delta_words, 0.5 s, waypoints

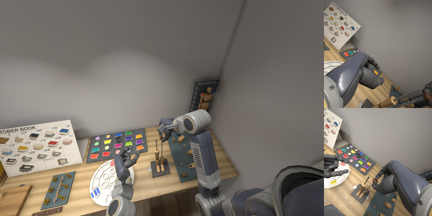R 2 498 333, -22 97 -11, -41 1 91, 6, tips 16 32 125, 16 60 126, 6 45 63, -10 43 56, -22 42 51. L -134 557 294, 44 34 83, 88 0 -47, 17, tips 15 -24 124, 15 -69 126, 6 -43 75, -10 -40 66, -22 -39 60. Base. Camera 1634, 0 69 73, 100 0 0

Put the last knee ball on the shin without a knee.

R down 133 tipaway 0 close 6t501512497i502488496m500500500r500499500l500500500 L right 0 open 1t500500500i500500500m500500500r500500500l500500500 B500500500
